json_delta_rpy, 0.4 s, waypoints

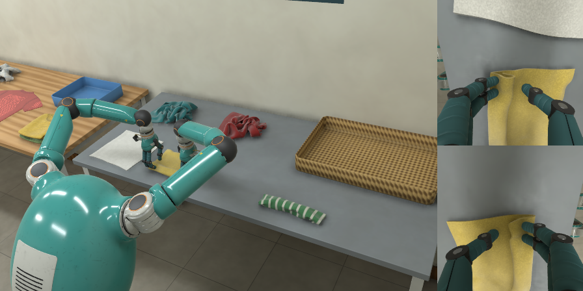R 526 -111 29, 8 1 -100, -100 1 -8, 38, tips 0 -28 146, 12 27 147, -12 27 146. L 528 86 30, 8 0 -100, 100 -1 8, 38, tips 0 28 146, 12 -27 147, -12 -27 147. Base. Camera -638 -1022 1153, 69 45 -56, 49 -87 -10

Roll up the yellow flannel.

{"right": {"position": {"x": 8.4, "y": 1.0, "z": 12.7}, "grip": 0.29, "thumb": {"thumb_x": 0.0, "thumb_y": -0.4, "thumb_z": 0.0}, "index": {"index_x": 0.0, "index_y": -1.0, "index_z": 0.0}, "middle": {"middle_x": 0.0, "middle_y": -1.0, "middle_z": 0.0}}, "left": {"position": {"x": 8.0, "y": 0.1, "z": 11.8}, "thumb": {"thumb_x": 0.0, "thumb_y": -0.4, "thumb_z": -0.1}, "index": {"index_x": 0.0, "index_y": 0.1, "index_z": -0.1}, "middle": {"middle_x": 0.0, "middle_y": -0.1, "middle_z": -0.1}}, "base": {"forward": 0.0, "left": -0.2, "turn_left": 0.0}}
